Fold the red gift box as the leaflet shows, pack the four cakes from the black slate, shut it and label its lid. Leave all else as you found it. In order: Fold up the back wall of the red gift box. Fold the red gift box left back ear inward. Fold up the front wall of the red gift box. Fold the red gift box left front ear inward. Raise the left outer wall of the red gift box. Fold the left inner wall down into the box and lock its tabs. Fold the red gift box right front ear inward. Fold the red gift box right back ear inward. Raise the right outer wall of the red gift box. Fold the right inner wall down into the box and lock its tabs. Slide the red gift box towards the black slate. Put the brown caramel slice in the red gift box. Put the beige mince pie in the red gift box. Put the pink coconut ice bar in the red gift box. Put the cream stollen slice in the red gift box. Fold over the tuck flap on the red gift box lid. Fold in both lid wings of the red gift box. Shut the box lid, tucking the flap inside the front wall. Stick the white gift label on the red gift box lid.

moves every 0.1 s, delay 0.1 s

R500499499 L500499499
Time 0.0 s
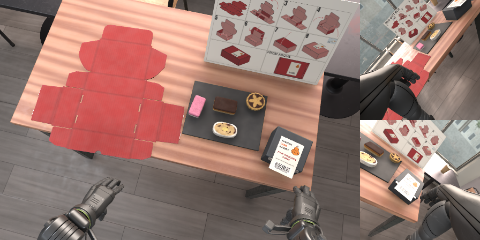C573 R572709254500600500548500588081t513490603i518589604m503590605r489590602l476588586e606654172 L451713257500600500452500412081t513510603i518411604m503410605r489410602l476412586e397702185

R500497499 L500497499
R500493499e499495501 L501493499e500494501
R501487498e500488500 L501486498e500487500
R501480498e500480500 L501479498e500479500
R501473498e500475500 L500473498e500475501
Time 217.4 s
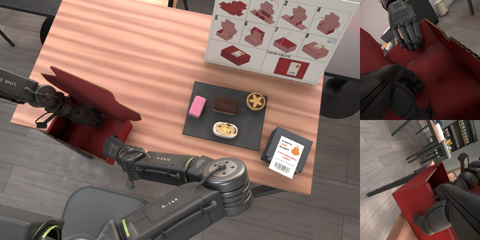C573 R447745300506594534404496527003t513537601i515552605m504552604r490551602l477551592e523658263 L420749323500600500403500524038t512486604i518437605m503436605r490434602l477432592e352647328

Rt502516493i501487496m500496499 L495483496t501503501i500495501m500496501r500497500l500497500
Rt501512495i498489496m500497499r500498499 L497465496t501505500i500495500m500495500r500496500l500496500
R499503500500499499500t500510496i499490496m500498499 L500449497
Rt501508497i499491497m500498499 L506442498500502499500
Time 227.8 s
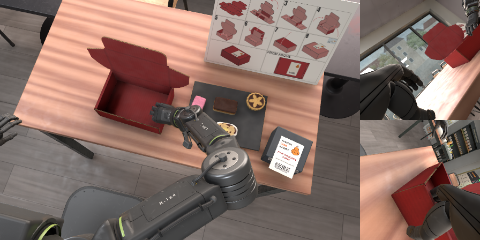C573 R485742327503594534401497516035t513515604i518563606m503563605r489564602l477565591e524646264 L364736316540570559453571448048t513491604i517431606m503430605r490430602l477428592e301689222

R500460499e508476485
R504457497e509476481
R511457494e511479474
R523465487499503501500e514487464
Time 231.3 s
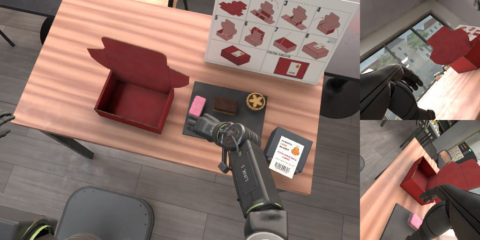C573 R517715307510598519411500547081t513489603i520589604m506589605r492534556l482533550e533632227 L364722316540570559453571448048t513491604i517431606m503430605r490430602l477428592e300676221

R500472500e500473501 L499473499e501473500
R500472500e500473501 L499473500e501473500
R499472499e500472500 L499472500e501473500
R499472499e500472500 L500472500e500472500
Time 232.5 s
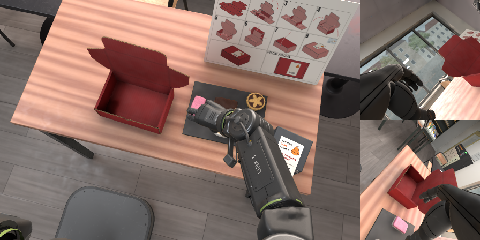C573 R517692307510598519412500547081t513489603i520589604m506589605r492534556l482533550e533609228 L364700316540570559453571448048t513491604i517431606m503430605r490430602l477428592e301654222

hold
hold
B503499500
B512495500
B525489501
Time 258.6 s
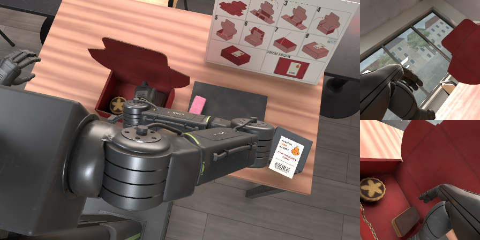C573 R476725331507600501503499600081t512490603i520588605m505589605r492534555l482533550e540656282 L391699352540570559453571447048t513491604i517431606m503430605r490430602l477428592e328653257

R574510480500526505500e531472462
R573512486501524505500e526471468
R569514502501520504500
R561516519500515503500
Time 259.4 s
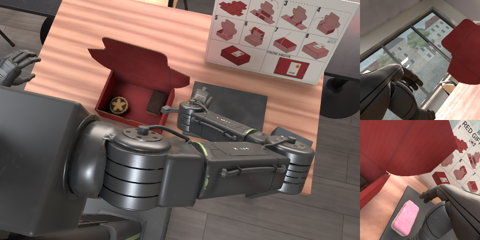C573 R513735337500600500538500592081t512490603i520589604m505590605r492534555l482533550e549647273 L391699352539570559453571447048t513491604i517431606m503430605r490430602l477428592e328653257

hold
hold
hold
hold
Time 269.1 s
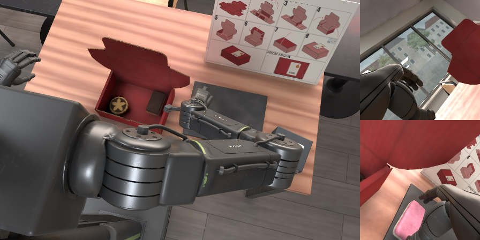C573 R513744338500600500537500593081t512491604i520587605m505588605r492534555l482533550e545652275 L391699352539570559453571447048t513491604i517431606m503430605r490430602l477428592e328653257

R500513499
hold
hold
hold
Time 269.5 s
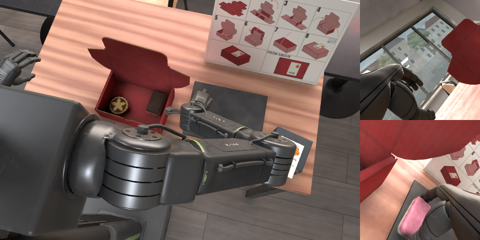C573 R513747338500600500537500593081t512491604i520587605m505588605r492534555l482533550e544653276 L391699352539570559453571447048t513491604i517431606m503430605r490430602l477428592e328653257

hold
Rt500508501i500496500m500495500
Ri500496500
Ri500496500m500495500
Rt500499500i500504499m500495500
Rm500495500
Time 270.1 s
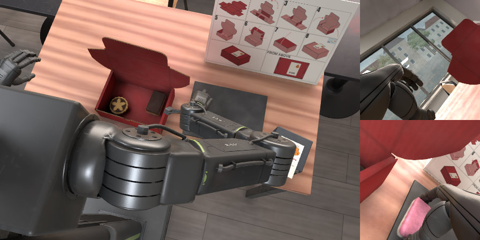C573 R513747338500600500537500593074t512496604i520582606m505583605r492534555l482533550e544653276 L391699352539570559453571447048t513491604i517431606m503430605r490430602l477428592e328653257

Rm500495500
Rt500503501i500502500m500499500
Rt500509501i500498501m500498500r500500499
Rt500512501i500496501m500497500r500500497l500500498
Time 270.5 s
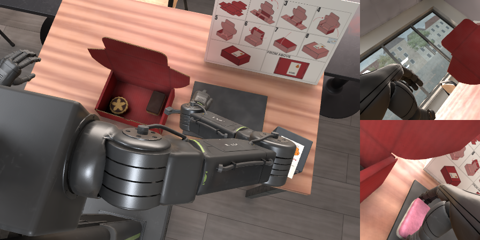C573 R513747338500600500537500593076t513495604i520587605m505579605r492534555l482533550e544653276 L391699352539570559453571447048t513491604i517431606m503430605r490430602l477428592e328653257

Rt500510501
Rt500507501i500497501m500493500
Rt500507501m500493500r500500498l501500498
Rr500500498
Rr500500498l500500498
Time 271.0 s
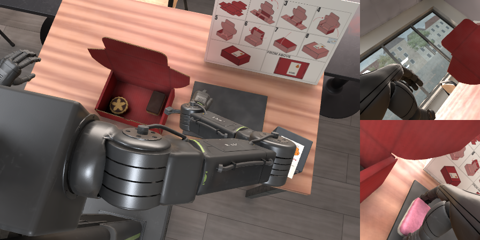C573 R513747338500600500537500593068t513500605i520582606m505579605r492534551l483533546e544653276 L391699352539570559453571447048t513491604i517431606m503430605r490430602l477428592e328653257

hold
Rr500500498l500500498
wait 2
Rt499505500r499501498l500501499
hold
R500498500i500499500l500501499
R499494500t499505500m501494500r500501499l500501499
R500486500i500499500
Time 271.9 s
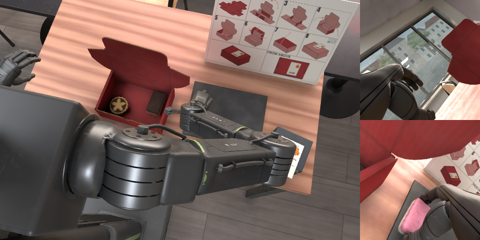C573 R513747338500600500537500593066t513501605i520581607m505578605r491535548l482534544e544653276 L391699352539570559453571447048t513491604i517431606m503430605r490430602l477428592e328653257

R500477499t499506500i500499500r500501499
R502472495500499500500r500501499
R503471487500495500500i500499500m499494500
R502472478500487499500t500506500
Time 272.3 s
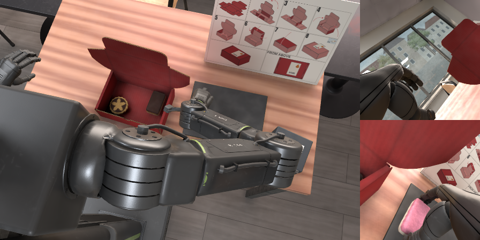C573 R513740338500600500537500593064t512502605i520580607m506577605r492536547l482535543e548648273 L391699352539570559453571447048t513491604i517431606m503430605r490430602l477428592e328653257

R497475469500477499500m499493499
R489476468501468499500
R481477471501463499500t501506500i500499499
R476478478501461499500
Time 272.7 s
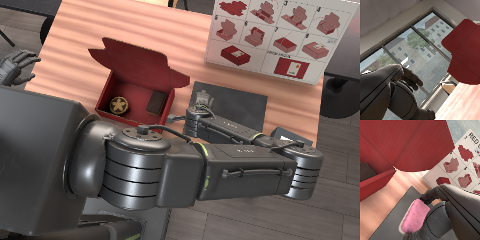C573 R512731328501600501511499599063t512502605i520579607m505576605r492536547l482535543e554639266 L391699352540570559453571447048t513491604i517431606m503430605r490430602l477428592e328653257

R473480485501460499500t500507501i500498500m501494500
R472483491501460499500t499508500m501493500e507482507
R470484494501460499500e505485514
R468486496500460498500e503488521
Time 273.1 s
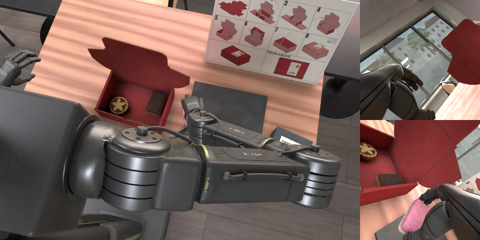C573 R503725324502600503466498594061t513504605i520577606m505576605r492536547l482535543e556633267 L391699352539570559453571447048t513491604i517431606m503430605r490430602l477428592e328653257

R466487498500459498500e501489528
R463489500501459499500e498489539
R461490502501459499500
R457493504501461499500
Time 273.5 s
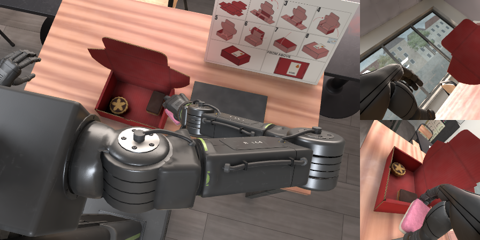C573 R492721323503600505428499569060t513504605i520577607m506576605r492536547l482535543e556629278 L391699352539570559453571447048t513491604i517431606m503430605r490430602l477428592e328653257

R452496506500462498500
R450502508500469498500
R451509509500480499500
R461511508t500507500i500499499m499492499
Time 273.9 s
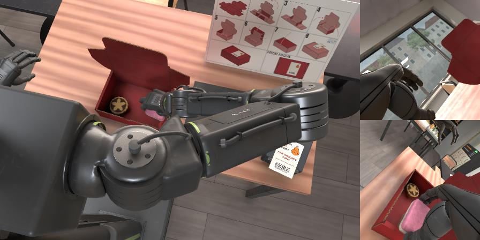C573 R476720325502600507407500535059t513504605i520577607m506575606r492536547l482535543e549628300 L391699352539570559453571447048t513491604i517431606m503430605r490430602l477428592e328653257

R475508504
hold
hold
Rt500508500i500499500m501492499
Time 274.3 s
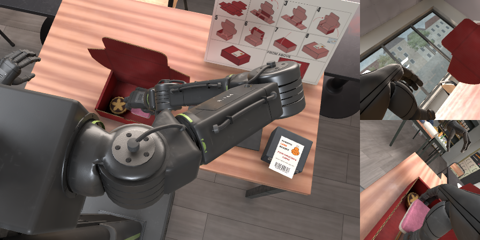C573 R468723327502600506405500531058t513505605i520576606m505575605r492536547l482535543e545632304 L391699352539570559453571447048t513491604i517431606m503430605r490430602l477428592e328653257

hold
R500502500
R501514499
R501528499
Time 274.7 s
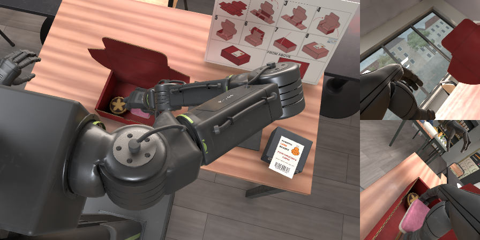C573 R468724327502600507405500531058t513505605i520575606m506574605r492536547l482535543e544633304 L391699352539570559453571447048t513491604i517431606m503430605r490430602l477428592e328653257

R501539498
R501543498
R501543499
R500540499
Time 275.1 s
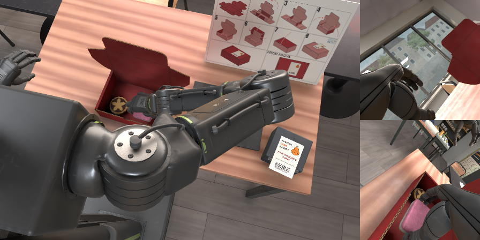C573 R468736327501600506405500531058t513505605i520575606m506574605r492536547l482535543e540642303 L391699352539570559453571447048t513491604i517431606m503430605r490430602l477428592e328653257

R500533499
R500525499
R500515499
hold
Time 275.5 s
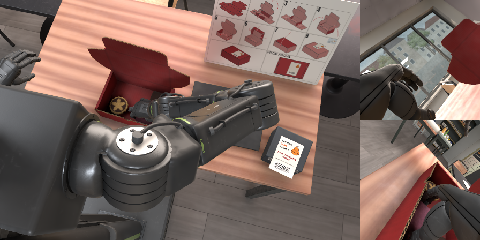C573 R468747327502600506405500531057t513505605i520575606m506574605r492536547l482535543e536649302 L391699352539570559453571447048t513491604i517431606m503430605r490430602l477428592e328653257

hold
hold
hold
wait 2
R501499499
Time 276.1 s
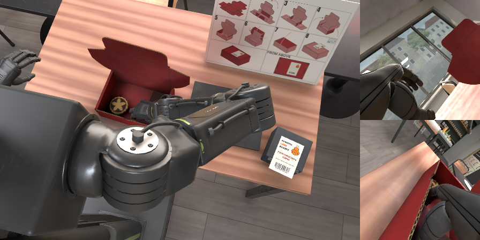C573 R468748327502600507405500531057t513505605i520575606m506574605r492536547l482535543e536649301 L391699352539570559453571447048t513491604i517431606m503430605r490430602l477428592e328653257

hold
hold
hold
Rt500506500i500499500m500494500
Rt500502500m500498500
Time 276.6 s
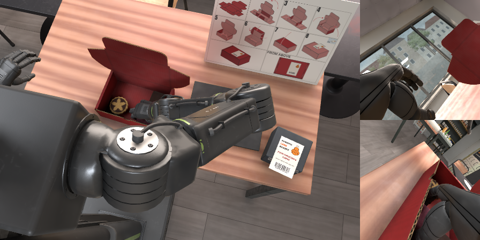C573 R468748327502600507405500531057t513505605i520575606m506574605r492536547l482535543e536649301 L391699352539570559453571447048t513491604i517431606m503430605r490430602l477428592e328653257

R500499499t500499500i500501500m500501500
Rt500499500i500502500m500501500
Rt500498500i500503500m500502500
Rt500498500i500503500m500502500
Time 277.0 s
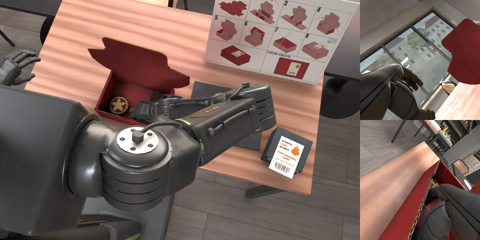C573 R468748327502600507405500531061t513503605i520577606m506576605r492536547l482535543e536649301 L391699352539570559453571447048t513491604i517431606m503430605r490430602l477428592e328653257

Rt500493500i500506500m500506500r500499501l500500501
Rt500491500i500508500m500509500l501498502
Rt500493500i500505500m500507500r500498505l500498504
Rr500499504l500499503
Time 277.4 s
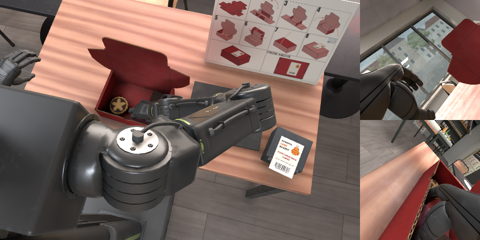C573 R468748327502600507405500531078t513494605i520585606m506584605r492535549l482533545e536649301 L391699352539570559453571447048t513491604i517431606m503430605r490430602l477428592e328653257

Rl500500502
R500499500r500500502l500500501
R500498500l500500501
R500495499r500500502l500500501
R500491499l501500501
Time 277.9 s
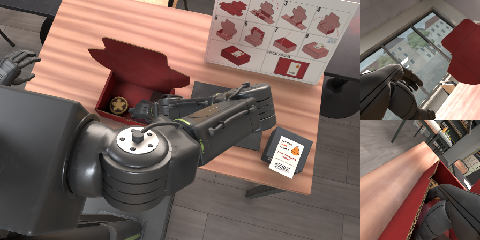C573 R468748327502600507405500531078t513494605i520584606m506585605r492534552l482533547e536648302 L391699352539570559453571447048t513491604i517431606m503430605r490430602l477428592e328653257

R500480499r500500502l501500501
R500469499l500500501
R500456499r500500502l500500501
R500450499l500500501
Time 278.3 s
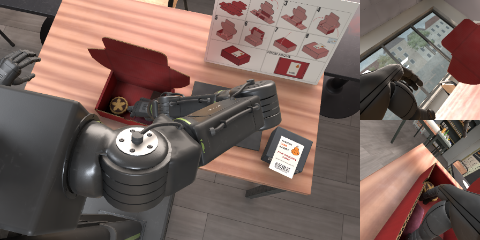C573 R468741327502600507405500531078t513494605i520584606m506585605r492534554l482533548e540643302 L391699352540570559453571447048t513491604i517431606m503430605r490430602l477428592e328653257

R500460499l500500501
hold
hold
R500498499
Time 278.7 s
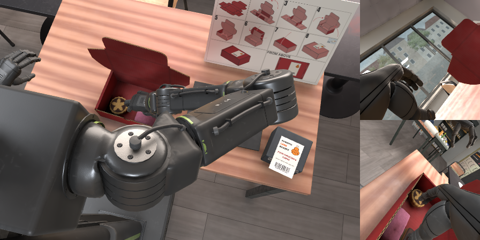C573 R468729327502600507405500531078t513494605i520584606m506585605r492534555l482533549e543636303 L391699352540570559453571447048t513491604i517431606m503430605r490430602l477428592e328653257

R500499499
R500499499
R509495498500503500500t500505500i500497500m500495500
R525488496500509500500
R540486493500518501500i500497500
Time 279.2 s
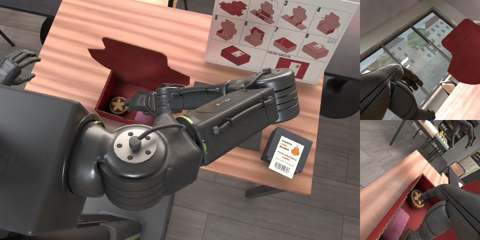C573 R470728327502600506405500532074t513496605i520582606m506583605r492534555l482533549e546634301 L391700352540570559453571447048t513491604i517431606m503430605r490430602l477428592e328653257

R550492492499528501500t500504501m500498500l501500500e529496439
R553499491499536501500t500519501i500491501m500490500r500500498l501500499e524503431
R552505492499539501500t500502500i500501500m500499500r500499500l501500501
R550507493499541501500t500513500i500495501m500494500r500500499l500500499
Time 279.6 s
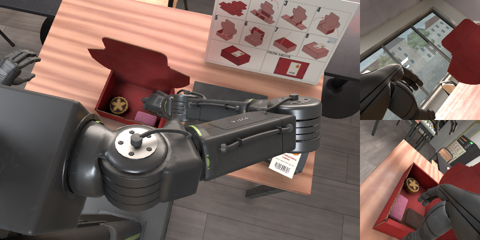C573 R485725325502600504420499560057t513507606i520577606m506576605r492534555l482533549e554634280 L391699352540570559453571447048t513491604i517431606m503430605r490430602l477428592e328653257

R549508493500541501500t500490499i500504499m500505500r500500501l500500501
R547508494500541501500t500492499
R545508494500541501500
R546507494500541501500
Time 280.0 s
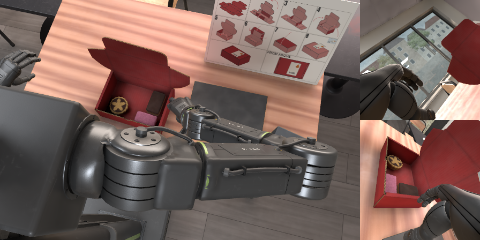C573 R501728322502600502456499590065t513502605i520579606m506579606r492534555l482533550e555636264 L391699352540570559453571447048t513491604i517431606m503430605r490430602l477428592e328653257

R549508493499542501500
R555508492500540501500e502493486
R560509491500537501500
R561511491500529501500
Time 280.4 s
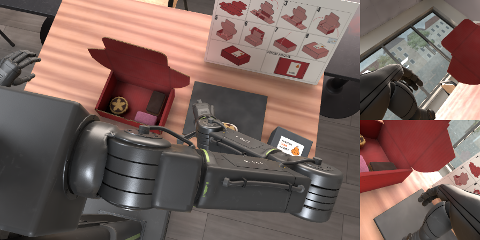C573 R518731320501600500501500600068t513499605i520580606m506580605r492534555l482533550e556634258 L391699352539570559453571447048t513491604i517431606m503430605r490430602l477428592e328653257

R557514492
R543514493
R526509495
hold
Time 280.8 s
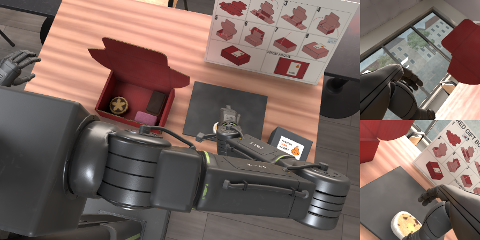C573 R535735317500600500521500598068t513499605i520580606m506580605r492534555l482533550e556632256 L391699352539570559453571447048t513491604i517431606m503430605r490430602l477428592e328653257

hold
hold
hold
hold
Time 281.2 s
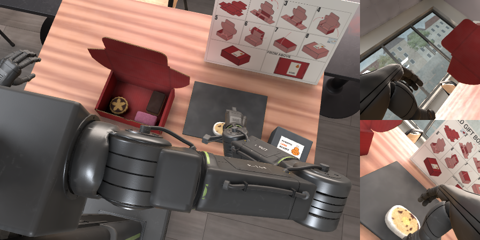C573 R537736317500600500521500598068t513499605i520580606m506580605r492534555l482533550e556632256 L391699352539570559453571447048t513491604i517431606m503430605r490430602l477428592e328653257

hold
R499500501
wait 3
R499509500500502500500t500502500i500498500m500498500
R498519499t500504500i500496500m500495500
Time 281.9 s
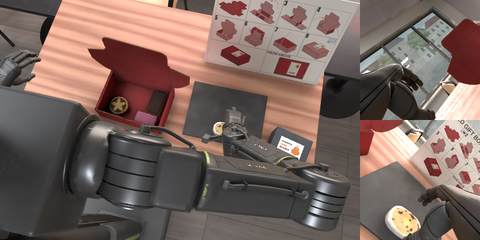C573 R537736317500600500521500598068t513499605i520580606m506580605r492534555l482533550e556632257 L391699352539570559453571447048t513491604i517431606m503430605r490430602l477428592e328653257

R499527499500502500500t500504500
R499528499t500504500i500496500m500495500
R499523499t500504500i500496500m500495500
R499515499t500504500i500496500m500495500
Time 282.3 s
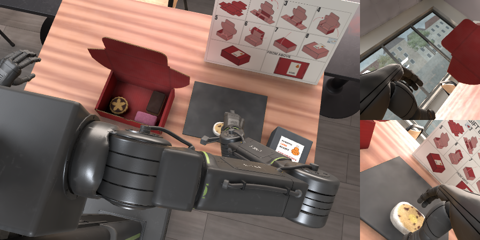C573 R537744317500600500523500597059t513504605i520575606m506574605r492534555l482533550e553640258 L391699352539570559453571447048t513491604i517431606m503430605r490430602l477428592e328653257

R499508499t500504500i500496500m500495500
Rt500504500i500496500m500495500
Rt500504500i500496500m500495500
Rt500504500i500496500m500495500
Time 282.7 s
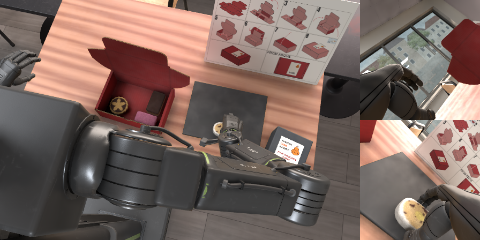C573 R537747317500600500523500597049t513508605i520570605m506568606r492534555l482533550e552641258 L391699352539570559453571447048t513491604i517431606m503430605r490430602l477428592e328653257

Rt500499500i500495500m500499500
Ri500495500
Ri500495500
Ri501500500m500499500
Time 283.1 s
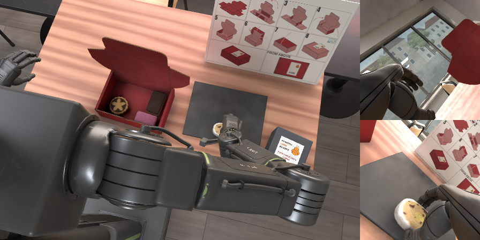C573 R537747317500600500523500597047t513507605i520566606m506567606r492534555l482533550e552641258 L391699352539570559453571447048t513491604i517431606m503430605r490430602l477428592e328653257

Rt500506500i500499500m500497499r500500499
Rt500512499i500497499m500495498r500500497l500500498
Rt500510499m500495499
Rt500510499i500494499m500494499l501500498
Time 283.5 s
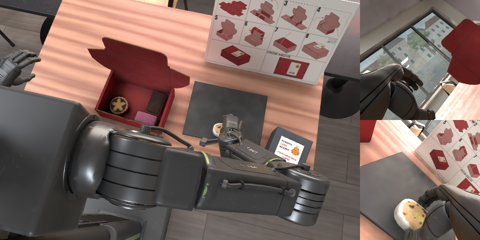C573 R537747317500600500523500597044t513509605i520565605m506566605r492534554l482533549e552641258 L391699352539570559453571447048t513491604i517431606m503430605r490430602l477428592e328653257

Rr500500498l501500498
Rr500500498
Rr500500498l500500498
R500498500
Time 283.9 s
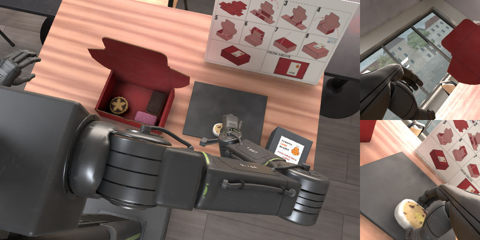C573 R537747317500600500523500597040t513511604i520563605m506564605r492534551l483533547e552641258 L391699352539570559453571447048t513491604i517431606m503430605r490430602l477428592e328653257

R500489500r500500498l500500498
R499478500t501509499i499495499m499494499r500500498
R497469500
R491466501500499500500t501509499r500501498l500501498
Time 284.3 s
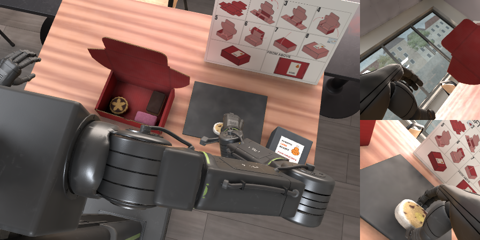C573 R536742317500600500523500597038t513512604i520562605m505563605r492533549l482533545e554637257 L391699352539570559453571447048t513491604i517431606m503430605r490430602l477428592e328653257

R475467505500491500500
R458469509500482500500
R446473512501472499500e504492509
R442477513501466499500t500508499i500496500r499501499l500501499
